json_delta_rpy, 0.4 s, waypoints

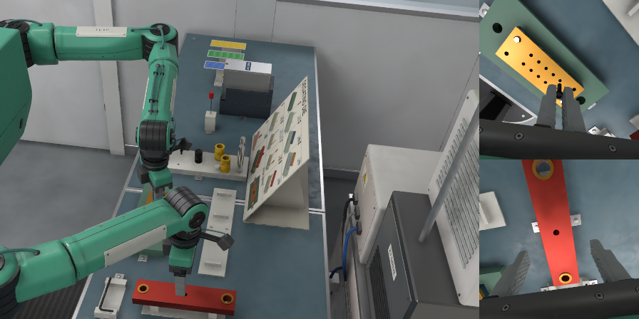R 644 -270 135, 0 -1 -100, 0 -100 1, 78. L 527 -21 122, 0 2 -100, 55 -84 -1, 8. Base. Camera 766 -979 1070, -2 77 -63, 99 9 7

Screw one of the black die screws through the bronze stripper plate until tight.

{"right": {"position": {"x": -0.2, "y": 1.2, "z": 0.2}}, "left": {"position": {"x": -1.7, "y": -36.9, "z": -14.8}, "rotation": {"roll": -0.3, "pitch": -0.4, "yaw": 6.5}, "grip": 0.00}, "base": {"forward": 0.1, "left": -0.2, "turn_left": 0.0}}
